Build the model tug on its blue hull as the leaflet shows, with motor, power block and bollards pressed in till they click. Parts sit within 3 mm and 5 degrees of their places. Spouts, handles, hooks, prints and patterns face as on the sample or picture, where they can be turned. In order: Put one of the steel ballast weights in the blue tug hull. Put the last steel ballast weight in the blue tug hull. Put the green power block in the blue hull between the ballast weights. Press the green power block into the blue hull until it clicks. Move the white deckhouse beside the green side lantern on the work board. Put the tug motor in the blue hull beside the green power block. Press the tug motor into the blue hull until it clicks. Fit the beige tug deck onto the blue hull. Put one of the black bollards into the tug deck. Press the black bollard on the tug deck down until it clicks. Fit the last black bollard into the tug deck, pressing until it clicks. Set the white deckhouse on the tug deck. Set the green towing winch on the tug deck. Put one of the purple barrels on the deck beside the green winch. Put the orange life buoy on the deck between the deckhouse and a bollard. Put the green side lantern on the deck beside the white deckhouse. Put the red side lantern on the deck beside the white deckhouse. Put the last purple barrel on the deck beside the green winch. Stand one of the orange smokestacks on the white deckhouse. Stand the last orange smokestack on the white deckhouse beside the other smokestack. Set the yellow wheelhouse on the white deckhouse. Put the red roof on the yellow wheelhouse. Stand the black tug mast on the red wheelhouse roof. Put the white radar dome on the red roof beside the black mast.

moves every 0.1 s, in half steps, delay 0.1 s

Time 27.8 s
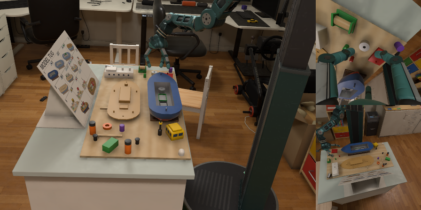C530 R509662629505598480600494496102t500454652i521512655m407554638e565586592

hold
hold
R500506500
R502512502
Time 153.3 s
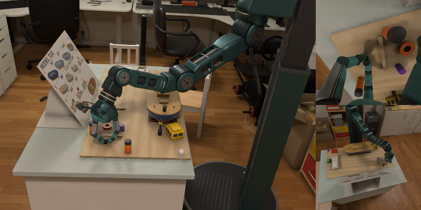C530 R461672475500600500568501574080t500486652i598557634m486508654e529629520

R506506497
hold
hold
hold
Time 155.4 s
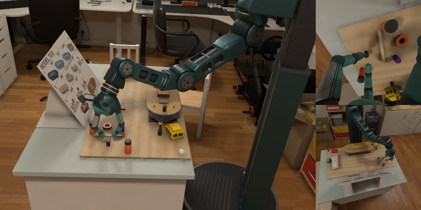C530 R463662474500600499568501574090t500477652i598557634m480511653e529627519

hold
hold
hold
R503500494i470482518
R507500489500502500500i465480518
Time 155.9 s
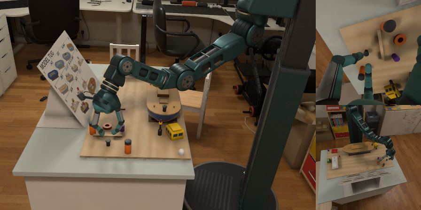C530 R463661474500600500568500574090t500477652i598557634m480511653e528626518

R507506489i469482513
R505510494502502500500i482490504
R502510500i487492501
Ri488493500
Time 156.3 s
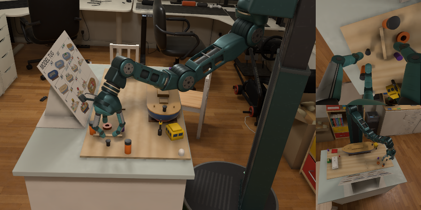C530 R464662472500600500568500573063t500477652i563536652m480511653e529627517

Ri489494500
Ri489494500
Ri489494500
Ri489494500
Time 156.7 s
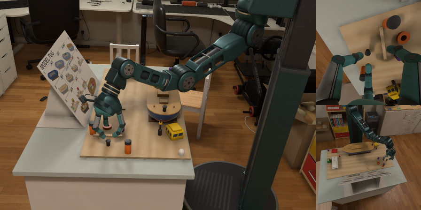C530 R464663473500600500568500573052t500477652i549528652m480511653e529627517

Ri489494500
Ri490494500
Ri490494500
Ri490494500
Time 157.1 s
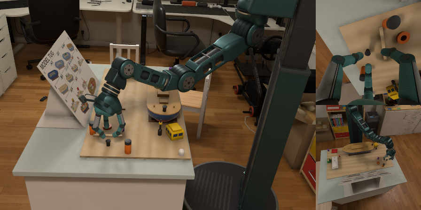C530 R464663473500600500568500573042t500477652i536521652m480511653e529627517

Ri490494500
Ri490494500
R500502500t500502500i499499500m503499499
R498508498t500506498i497498498m507496496
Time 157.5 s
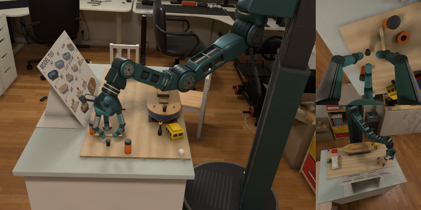C530 R464663473500600500568500573033t500477652i525514652m480511653e529627517

R498518498t500500501i497498500m500500499
R498528498t500501499i496498499m502499499
R500536500t500504498i492495497m505497498
R500536500t500498501i498499501m497502502
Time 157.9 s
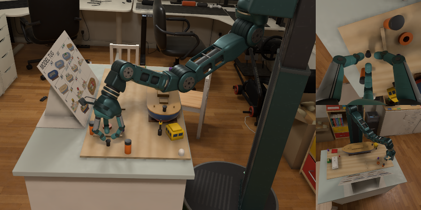C530 R463666472500600500568500573027t500479652i521512652m483510651e530628517

R500528500
R500518500498502500500t500496502
R502512502
R500504502500500500500
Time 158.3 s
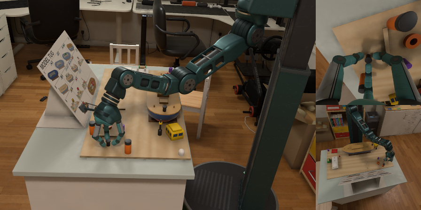C530 R463672472500600500569500573028t500478653i519511653m481511653e531630518

R500500500
hold
hold
Rt500506500i495497500m505497500
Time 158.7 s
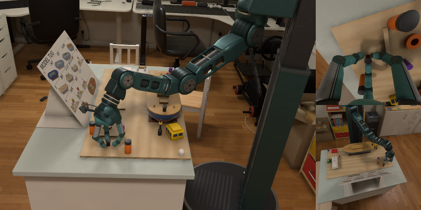C530 R464673472500600500569500573028t500478653i519511653m481511653e531630518

hold
Rt500506500i495497500m505497500
Rt500506500i495497500m506497500
Rt500506500i495497500m505497500
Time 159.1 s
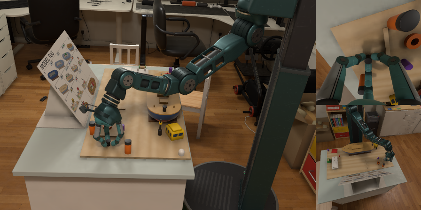C530 R464673472500600500569500573017t500484653i514508653m485508653e531630518

Rt500506499i495497499m506497499
Rt500502499i497498499m503498499
Rt500506496i492496495m508495495
Rt500510495i487493492m513493492
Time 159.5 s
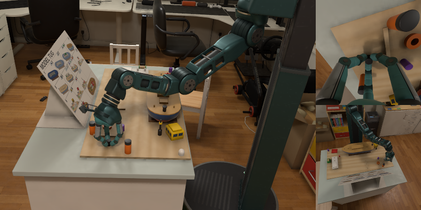C530 R464672472500600500569500573011t500487653i512507653m488507654e531630518

Rt500512494i485491491m515491491
hold
hold
R500498500t500510495
R500490500e500488500
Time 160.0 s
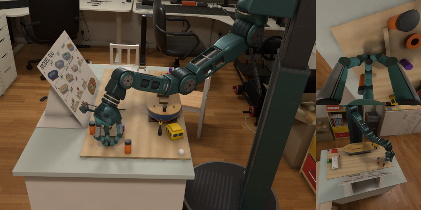C530 R464673472500600500569500573009t500488652i512507653m489506653e531630518

R500478500e500476500
R500468500e500466500
R500460500e500460500
R500450500e498454500
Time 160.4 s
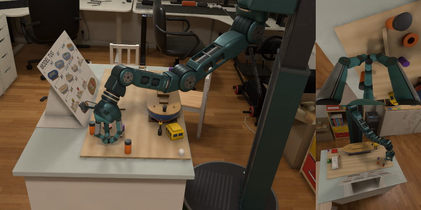C530 R464669472500600500569500573009t500488652i512507653m489506653e531626518

R500444500e498452500
R500448500e498454500
R500456500e500456500
R500456502e500456500
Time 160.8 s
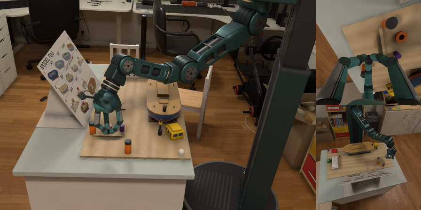C530 R463658472500600500569500573009t500488652i512507653m489506653e530616518

R500456502e500456500
R500456500e500456500
R502456500e500456500
R500454500e500454500
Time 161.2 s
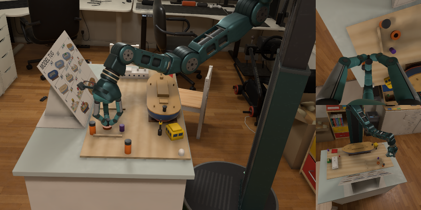C530 R463649472500600500569500573009t500488652i512507653m489506653e530607518

R500456500e500456500
R500456500e500456500
R500456500e500456500
R500458500e500456500
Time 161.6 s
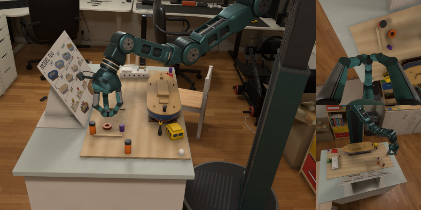C530 R463640472500600500569500573009t500488652i512507653m489506653e530598518

R500456500e500456500
R500456500e500456500
R500456500e500458500
R500460500e500460500
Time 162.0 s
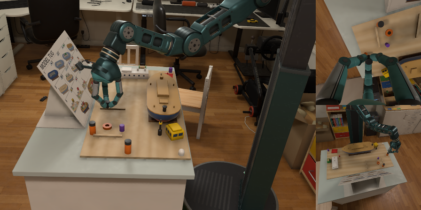C530 R463631472500600500569500573009t500488652i512507653m489506653e530589518

R500460500e500460500
R500460500e500460500
R500460500e500460502
R502468502e502462502
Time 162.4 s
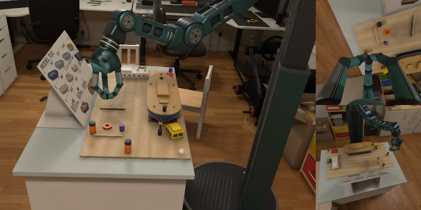C530 R463622472500600500569500573009t500488652i512507653m489506653e530581518

R502478502e502468502
hold
R500498500
hold
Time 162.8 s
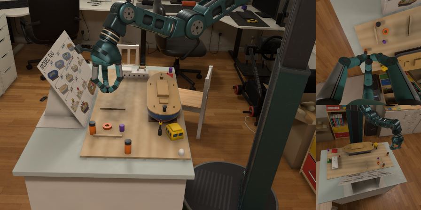C530 R464618472500600500569500573009t500488652i512507653m489506653e531575518

hold
hold
R505500511
R510504523
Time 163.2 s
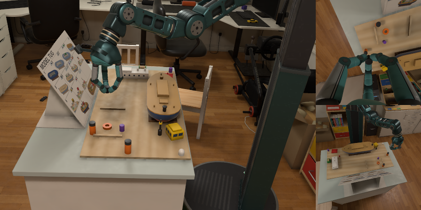C530 R464618472500600500569500573009t500488652i512507653m489506653e531575518

R518510544
R524514562
R535520583500502498500
R540522596
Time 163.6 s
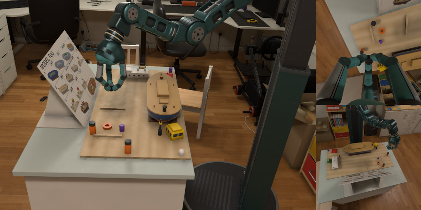C530 R467620480500600500569500573009t500488652i512507653m489506653e534583523

R541524602
R541524602502502498500
R543524602
R543524602502502498500
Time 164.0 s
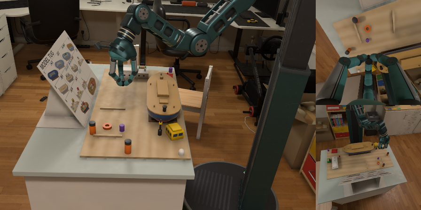C530 R475624501500600500570500572009t500488652i512507653m489506653e541597535

R541524602502502498500
R541524602502504498500
R541524600
R541526600500502498500
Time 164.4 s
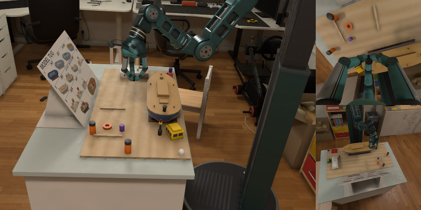C530 R484629522501600501571499570009t500488652i512507653m489506653e550606546

R541526600500502498500
R543524602
R541524602502502498500
R541524602502502498500i486491491m514493491
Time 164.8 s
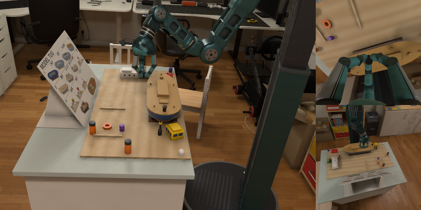C530 R492634542501600501572499569009t500488652i512507653m489506653e560612556

R541524600500504498500i486491491m515493491
R543524600i486491491m514493492
R541524600502502498500i486491492m514493492
R541524602502502498500
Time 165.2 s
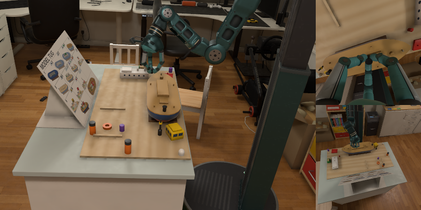C530 R501639563502600500574498568009t500488652i512507652m489506652e568615563

R539524598500502498500i486491492m514493492
R536524590500502498500i486491491m514493492
R529526575i486491491m514493492
R525524556i486491491m514493492
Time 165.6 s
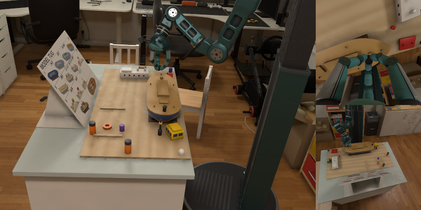C530 R509644583503600500574498567009t500488652i512507652m489506652e573616568

R515522535i486491492m514493492
R508518519i486491492m514493492
Ri486491492m514493492
Ri486491491m514493492
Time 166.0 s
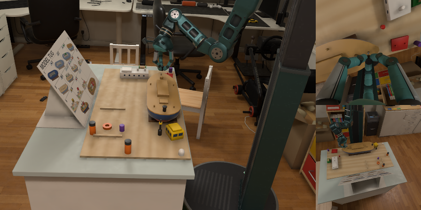C530 R513649592503600501575497567009t500488652i512507652m489506652e575616570

Ri486491491m514493492
R500500500i486491491m514493492
Ri486491492m514493492
Ri486491492m514493492
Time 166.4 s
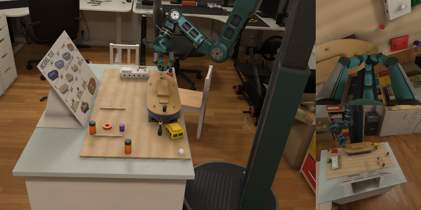C530 R513649592503600501575497567009t500488652i512507652m489506652e575616570

Ri486491492m514493492
Ri486491491m514493492
Ri486491491m514493492
R498504500500500502500i486491491m514493492
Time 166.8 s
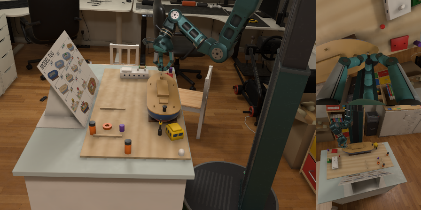C530 R513649592503600501575497567009t500488652i512507652m489506652e575616570

R496508500t501510495i486491492m514493492
R496512500500500502500t501510495i486491492m514494492
R498512500t501510495i486491492m514494492
R500512498t501510495i486490491m514494492
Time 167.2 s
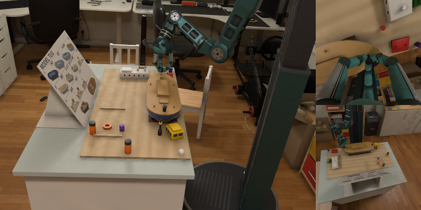C530 R512651592502600501575498567009t500488652i512507652m489506652e576616570

R500512500t501510495i486490491m514494492
R500512500t501510495i486490491m514494492
R502512500t501510495i486490491m514494492
R502512500t501510495i486490491m514494492
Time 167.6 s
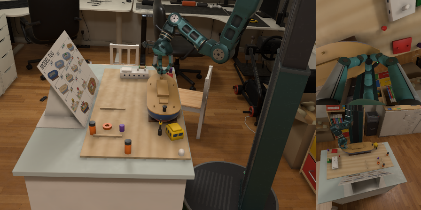C530 R512654592502600501575498567009t500488652i512507652m489506652e577617569

R502510500t501510495i486490491m514494492
Rt501510495i486490491m514494492
Rt501510495i486491492m514494493
Rt501511495i486491492m514494493
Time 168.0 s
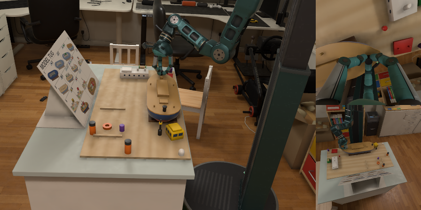C530 R512655592502600501575498567008t500488652i511507652m489506652e577617569

Rt501511495i486490492m514494493
Rt501520489i476484482m525487483
Rt501530479i465478467m536481468
R502508500t501532477i462477463m538479464
R502514500t501531477i462477463m537480464
R502522500i462477463m537480465
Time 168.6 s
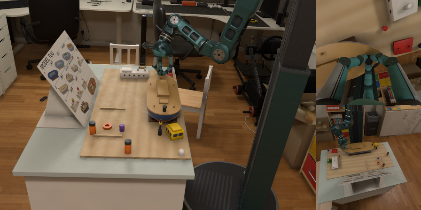C530 R512655592502600501575498567007t500489652i511506652m490506652e577617569

R502530500t501530478i462477464m537480466
R502532500
hold
R502522502
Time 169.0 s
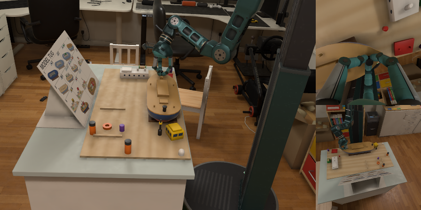C530 R512656592500600502575499567006t500490651i511507651m491505651e578617569

R502510502
R502502502
R502496502
R502494502
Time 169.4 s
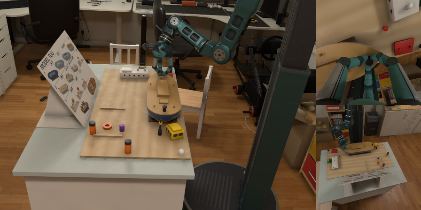C530 R512656592502600501575498567006t500490651i512507652m491505651e577617569

hold
Rm536479465
hold
Rt500529480i462478466m535480467
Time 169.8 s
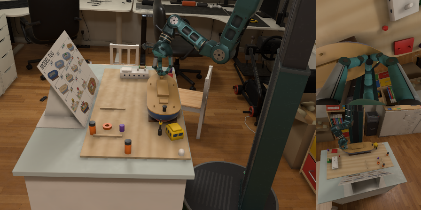C530 R512655592502600501575498567006t500490651i512507652m491505651e577617569

Rt500515492i479488487m519489487
R500496502t500499500i499500500m501500500
Ri501500500m499500500
R500496500t500499499i501501499m499500499
Rt500499499i501501499m499500499
Rt500498499i502501499m498501499
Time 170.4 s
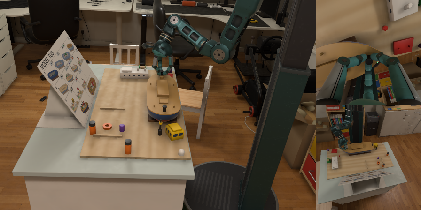C530 R512655592502600501575498567012t500487652i514508653m488507652e577617569

Rt500491500i507504500m492504500
Ri506503500m491505500
Rt500494501m494503501
hold
